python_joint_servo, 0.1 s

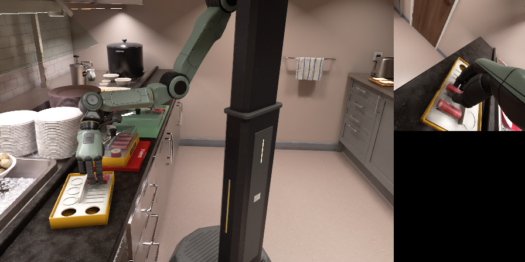R joints -80 29 63 34 -77 -68, 73 618 956, 0 0 -100, -81 58 0, 16, tips 20 38 149, 31 73 151, 8 74 149, -13 50 72. Torso joints 834. Base. Camera -826 1032 1510, 66 -65 -37, -70 -72 2
arm.servo_j([-1.389, 0.506, 1.102, 0.591, -1.344, -1.189])
arm.gripper.move(0.016)
arm.move_thumb(0.020, 0.038, 0.149)
arm.move_index(0.031, 0.073, 0.151)
arm.move_middle(0.008, 0.074, 0.149)
arm.move_ring(-0.013, 0.050, 0.072)
torso.move(0.834)
base.move(0.000, 0.000, 0.000)

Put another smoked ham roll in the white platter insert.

arm.servo_j([-1.389, 0.508, 1.072, 0.595, -1.320, -1.206])
arm.gripper.move(0.001)
arm.move_thumb(0.021, 0.043, 0.148)
arm.move_index(0.030, 0.069, 0.150)
arm.move_middle(0.008, 0.072, 0.149)
